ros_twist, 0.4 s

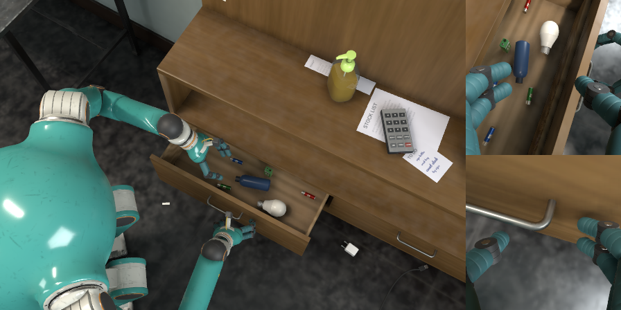R 516 27 204, 39 50 -78, 90 -40 19, 69, tips 0 -44 145, 12 42 146, -12 43 147. L 501 177 362, 53 -29 -80, -41 -91 6, 65, tips 0 41 145, 12 -40 147, -12 -41 146. Camera 454 -391 1737, 6 40 -92, 98 -21 -3

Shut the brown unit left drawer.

right_twist: {linear: {x: 0.095, y: 0.105, z: -0.001}, angular: {x: 0.00, y: 0.00, z: 0.00}}
right_gripper: {position: 0.071}
right_thumb: {thumb_x: 0.000, thumb_y: 0.000, thumb_z: 0.000}
right_index: {index_x: 0.000, index_y: 0.000, index_z: 0.000}
right_middle: {middle_x: 0.000, middle_y: 0.000, middle_z: 0.000}
left_twist: {linear: {x: 0.000, y: 0.000, z: 0.000}, angular: {x: 0.00, y: 0.00, z: 0.00}}
left_gripper: {position: 0.065}
left_thumb: {thumb_x: 0.000, thumb_y: 0.000, thumb_z: 0.000}
left_index: {index_x: 0.000, index_y: 0.000, index_z: 0.000}
left_middle: {middle_x: 0.000, middle_y: 0.000, middle_z: 0.000}
